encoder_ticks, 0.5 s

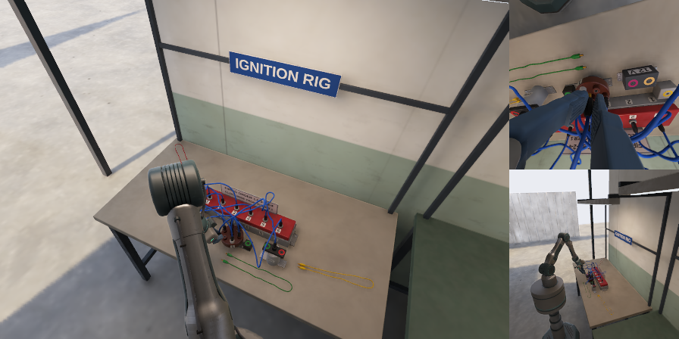R joints -24 44 117 -75 23 145, 544 133 151, 34 -26 -91, 74 66 9, 12. Torso joints 330. Base. Camera -61 -62 1179, 70 5 -71, 8 -100 2
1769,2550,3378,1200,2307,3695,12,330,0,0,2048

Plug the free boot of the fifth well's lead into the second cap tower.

1802,2606,3313,1173,2301,3677,0,330,0,0,2048
